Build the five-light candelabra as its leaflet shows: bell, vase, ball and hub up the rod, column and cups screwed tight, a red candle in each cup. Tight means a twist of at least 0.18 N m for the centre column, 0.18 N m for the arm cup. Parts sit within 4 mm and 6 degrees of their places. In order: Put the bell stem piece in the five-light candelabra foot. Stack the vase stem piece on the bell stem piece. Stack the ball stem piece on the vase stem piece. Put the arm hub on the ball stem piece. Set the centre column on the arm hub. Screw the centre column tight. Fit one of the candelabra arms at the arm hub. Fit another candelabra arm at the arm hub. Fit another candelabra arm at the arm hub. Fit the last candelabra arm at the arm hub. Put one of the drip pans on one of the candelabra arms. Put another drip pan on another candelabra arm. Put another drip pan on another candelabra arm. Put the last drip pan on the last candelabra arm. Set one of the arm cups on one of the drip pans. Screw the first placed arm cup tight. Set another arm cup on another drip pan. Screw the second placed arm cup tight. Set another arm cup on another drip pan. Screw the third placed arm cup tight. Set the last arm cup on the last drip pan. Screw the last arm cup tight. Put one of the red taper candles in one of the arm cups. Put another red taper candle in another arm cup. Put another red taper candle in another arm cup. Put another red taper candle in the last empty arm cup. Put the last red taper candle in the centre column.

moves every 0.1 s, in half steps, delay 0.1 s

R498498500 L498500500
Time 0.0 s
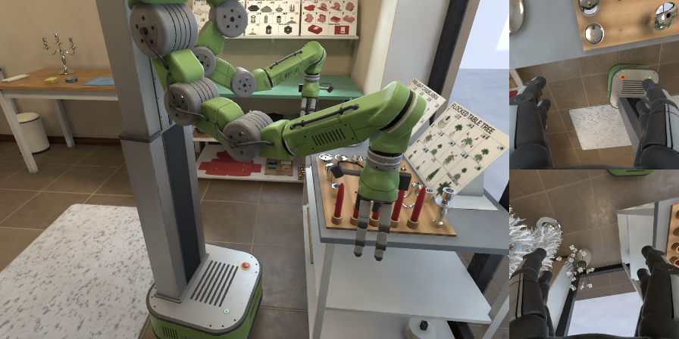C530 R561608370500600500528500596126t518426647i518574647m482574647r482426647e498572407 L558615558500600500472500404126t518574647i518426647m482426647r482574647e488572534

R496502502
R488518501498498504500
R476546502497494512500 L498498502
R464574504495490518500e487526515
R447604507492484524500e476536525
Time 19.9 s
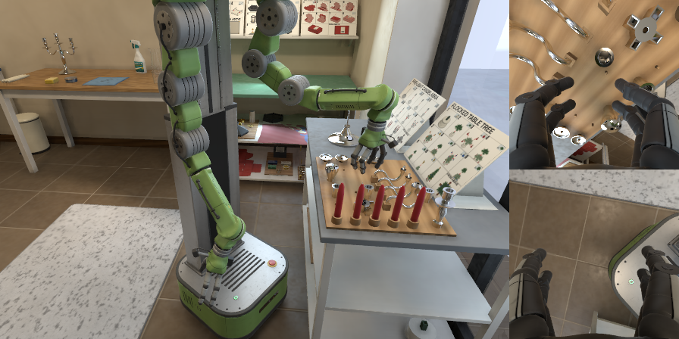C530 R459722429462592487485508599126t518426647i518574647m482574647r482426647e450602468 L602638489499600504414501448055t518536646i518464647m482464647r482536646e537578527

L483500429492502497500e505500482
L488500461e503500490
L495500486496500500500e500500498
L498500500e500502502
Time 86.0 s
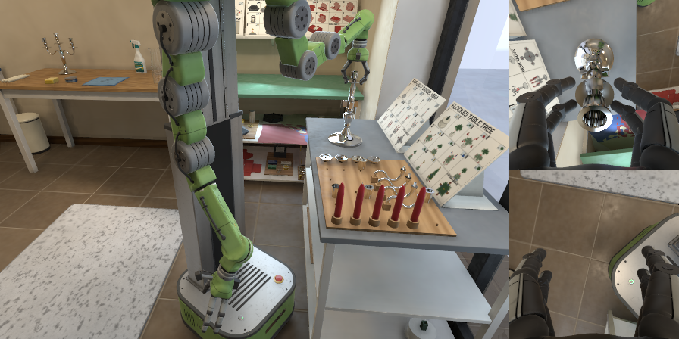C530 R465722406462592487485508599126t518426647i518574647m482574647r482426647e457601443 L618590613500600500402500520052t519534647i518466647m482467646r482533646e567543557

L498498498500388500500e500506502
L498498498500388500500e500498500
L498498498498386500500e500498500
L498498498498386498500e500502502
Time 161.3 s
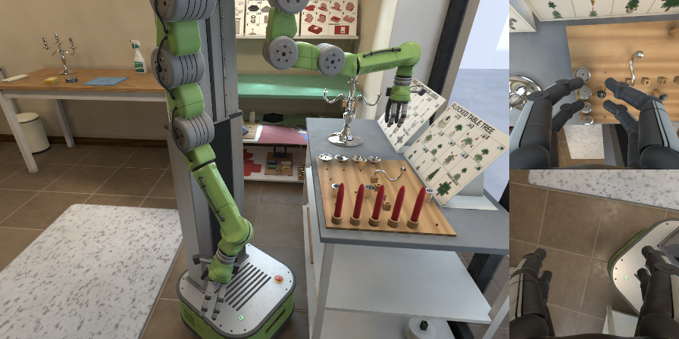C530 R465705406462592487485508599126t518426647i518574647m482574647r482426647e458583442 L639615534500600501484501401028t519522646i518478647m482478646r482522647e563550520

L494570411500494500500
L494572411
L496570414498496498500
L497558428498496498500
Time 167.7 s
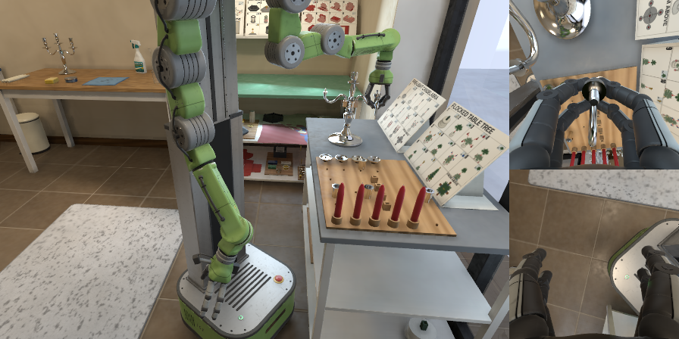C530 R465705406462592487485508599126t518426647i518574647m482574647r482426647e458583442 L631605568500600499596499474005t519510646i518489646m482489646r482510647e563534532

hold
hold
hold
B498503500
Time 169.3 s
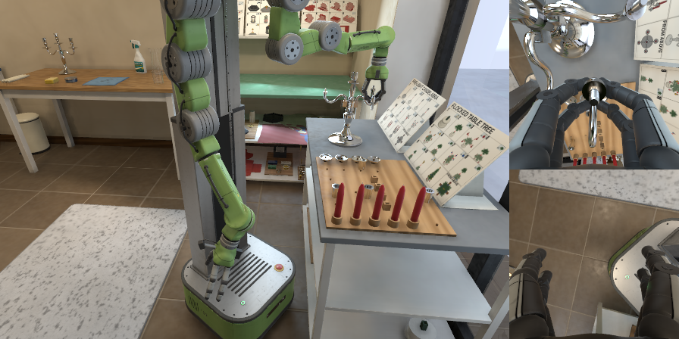C530 R467706422463592488486507599126t518426647i518574647m482574647r482426647e460583459 L632604584501600501596500474005t519510646i518489646m482489646r482510647e564534550

hold
hold
Lm500534478r500464477
hold
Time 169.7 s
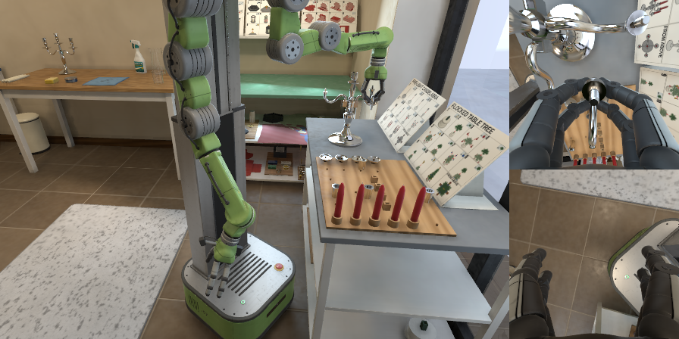C530 R467705424462592487485508599126t518426647i518574647m482574647r482426647e460583460 L632605587501600500597499474005t519510646i518489646m482489646r482510647e564534550

L505486512
L514470533
L523452554
L530442570
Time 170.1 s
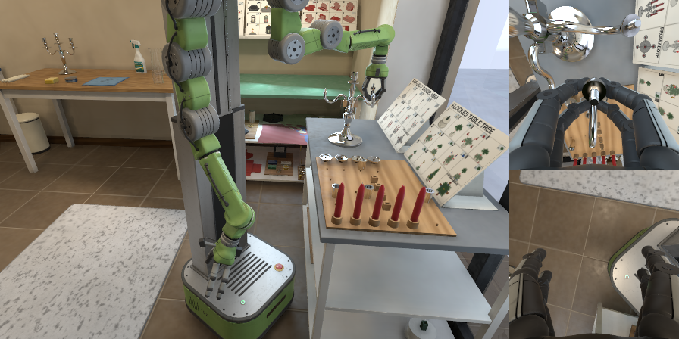C530 R467706423462592487485508599126t518426647i518574647m482574647r482426647e460583459 L633602589501600500596499474005t519510646i518489646m482489646r482510647e566533552

L533444582e551482555
Re500498498 L530454590e550496561
Re504494496 L520472597e544506565
Re504492494 L509488605e538508569
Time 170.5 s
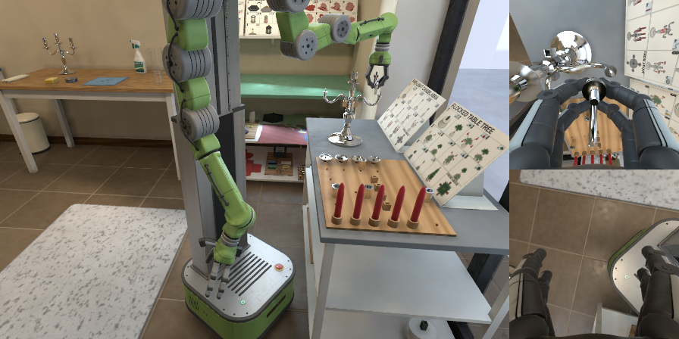C530 R467705423462592487485508599126t518426647i518574647m482574647r482426647e459583460 L640592605500600499597500474005t519510646i518489646m482489646r482510647e576529563

L493510604502498500500e524506566
Re496502504 L479522601e510500561
L462538590
L447546575
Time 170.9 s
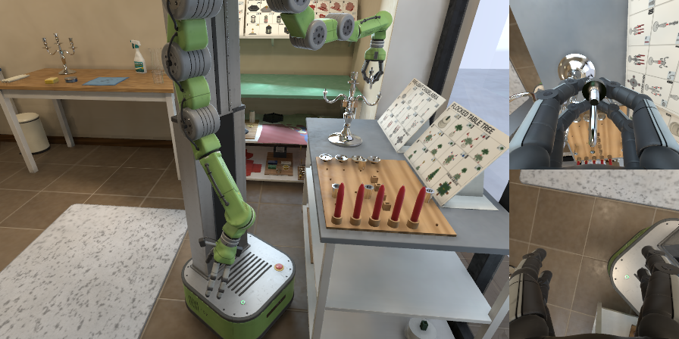C530 R467705423463592487485508599126t518426647i518574647m482574647r482426647e460583460 L640593627499600499597501475005t519510646i518489646m482489646r482510647e582529577

L442550554
L450544537
L467528520
L484512507
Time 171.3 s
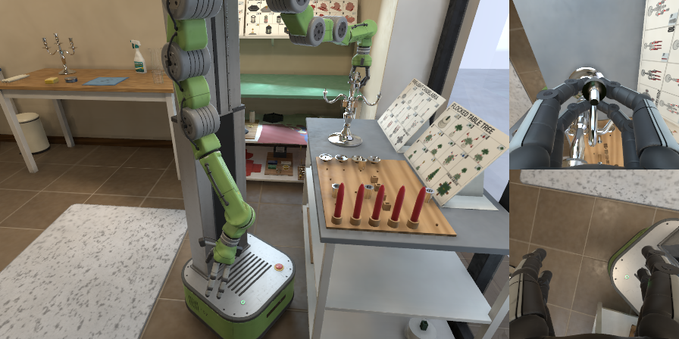C530 R467705423463592487485508599126t518426647i518574647m482574647r482426647e460583459 L630602639500600499597500475005t519510646i518489646m482489646r482510647e578532584

hold
L498500498502500500500
hold
hold
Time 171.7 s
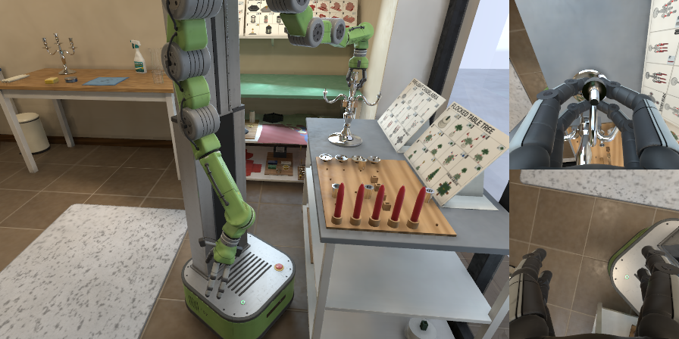C530 R467705423462592487485508599126t518426647i518574647m482574647r482426647e460583459 L629604641500600500597500475005t519510646i518489646m482489646r482510647e577534584

L489498491
L475500484502500500500
L471508482
L479514487502498500500
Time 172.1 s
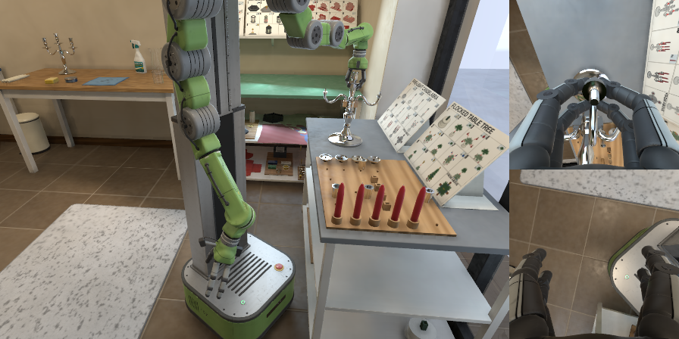C530 R467705424462592487485508599126t518426647i518574647m482574647r482426647e460583459 L627605639500600501597500475005t519510646i518489646m482489646r482510647e574536581

L490512493
hold
hold
hold
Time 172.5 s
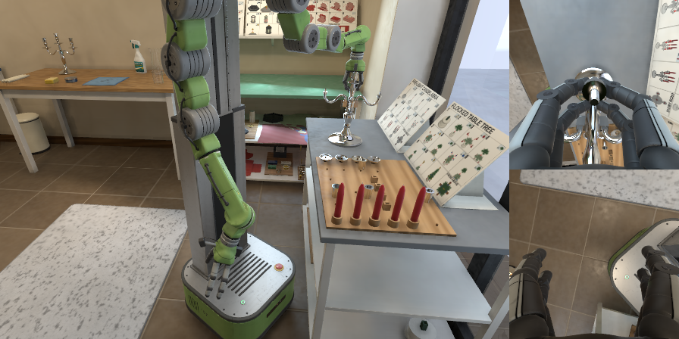C530 R467705423462592487485508599126t518426647i518574647m482574647r482426647e460583459 L624607638500600502597501476005t519510646i518489646m482489646r482510647e572539579

L496498500
L494500500
L496504498
L498508498
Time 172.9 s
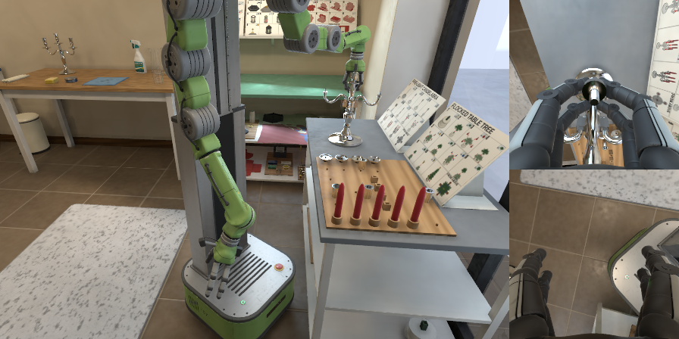C530 R467705423462592487485508599126t518426647i518574647m482574647r482426647e460583459 L624607638500600502597501475005t519510646i518489646m482489646r482510647e572539579

L498512498
L496512496
L496508496
hold
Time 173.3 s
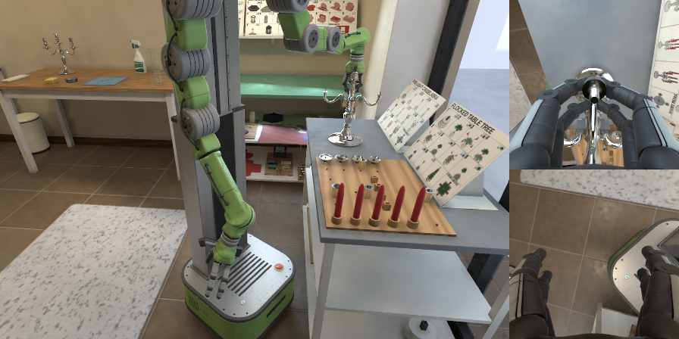C530 R467705423462592487485508599126t518426647i518574647m482574647r482426647e460583459 L624610637500600502597501475005t519510646i518489646m482489646r482510647e572540579

hold
hold
hold
hold
L498508500t499477486m500534479r500464478
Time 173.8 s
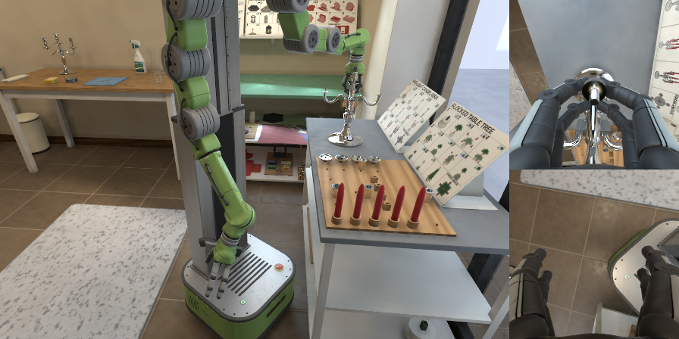C530 R467705423462592487485508599126t518426647i518574647m482574647r482426647e460583459 L624610637500600502597501475005t519510646i518489646m482489646r482510647e572541579

L498520500
L498520498
L498512498
hold
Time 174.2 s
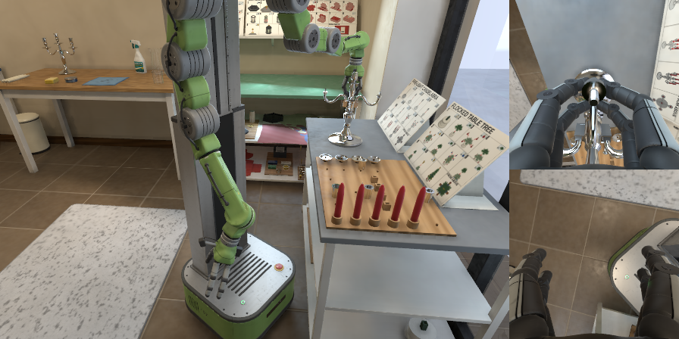C530 R467705423462592487485508599126t518426647i518574647m482574647r482426647e460583459 L624614637500600502597501476005t518510645i518489646m482489646r482510647e572542579

L498500500
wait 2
L498498498
L498500498
hold
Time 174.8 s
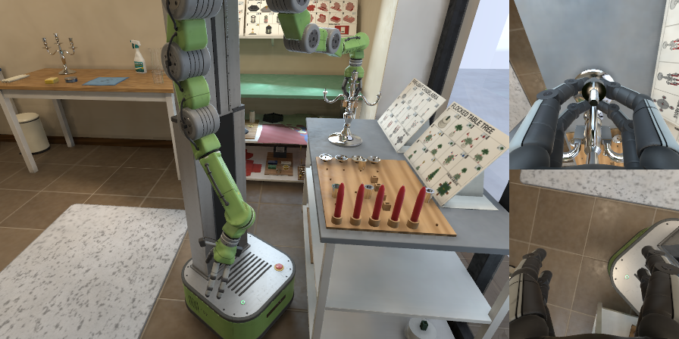C530 R467705423462592487485508599126t518426647i518574647m482574647r482426647e460583459 L624615637500600502597501476005t518510645i518489646m482489646r482510647e572542579

Lt500482491i500527485m500527486r500472485
Lt500494497i500510496m500510496r500490496
Lt500501500i500499500m500499500r500501500
Lt500501500i500499500r500501500
Lt500501500i500498500m500499500r500501500
Lt500502500i500499500m500498500r500502500
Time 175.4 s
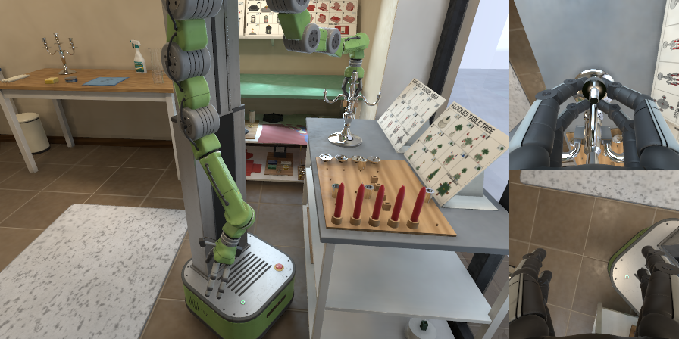C530 R467705423462592487485508599126t518426647i518574647m482574647r482426647e460583459 L624615637500600502597501475010t518512646i518487647m482487646r482512647e572542579

Lt500506500i500494500m500495500r500507500
Lt500507500m500493500r500509499
Lm500495500r500506500
Lr500503500
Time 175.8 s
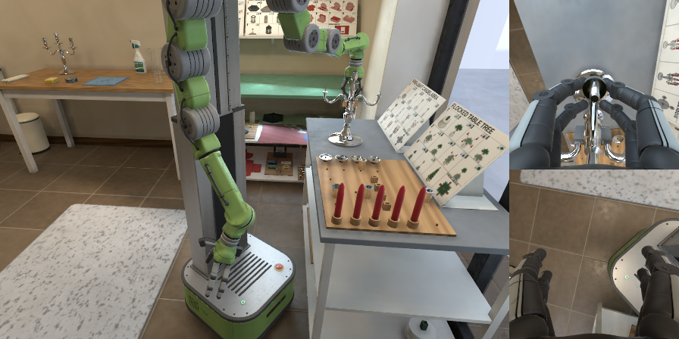C530 R467705423462592487485508599126t518426647i518574647m482574647r482426647e460583459 L624615637500600502597501475019t518517646i518483647m482483646r482517647e572542579

hold
Lt500500501
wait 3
L498474498
L498450498
